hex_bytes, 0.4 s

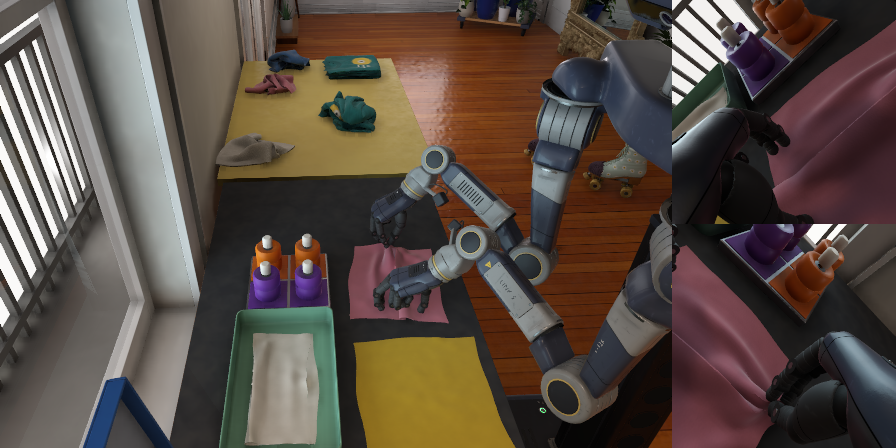R 126 807 1014, 0 100 1, -98 0 -20, 0, tips 16 39 123, 24 50 125, 7 51 124, -11 43 56, -22 42 51. L 143 830 817, -9 100 1, 99 9 -10, 71, tips 15 -4 124, 24 -89 125, 6 -89 125, -10 -40 66, -21 -39 60. Base. Camera 848, 0 60 80, 100 0 0

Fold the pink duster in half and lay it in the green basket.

800800800800800800FFF80080080080080080080080080080080080080080080081585880380080080043F800800800800800800800800800800800800800800800800800800
